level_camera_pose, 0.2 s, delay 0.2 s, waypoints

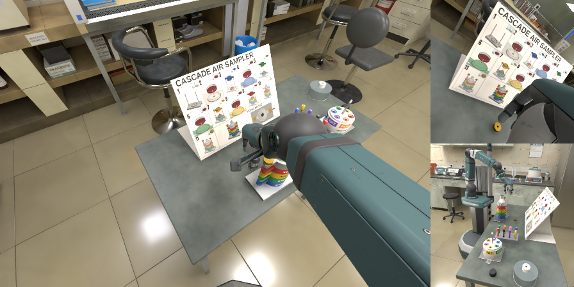R 87 424 288, 0 100 0, -15 0 99, 25, tips 15 19 124, 15 74 125, 7 43 74. Base. Head 70 52. Camera 1422, 0 79 62, 100 0 0
R522606322500600500485500599025t500500500i500500500m500500500 B500500500 E500500

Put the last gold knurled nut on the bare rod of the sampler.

R515606321500600500479500598025t500499500i500499500 B500500499
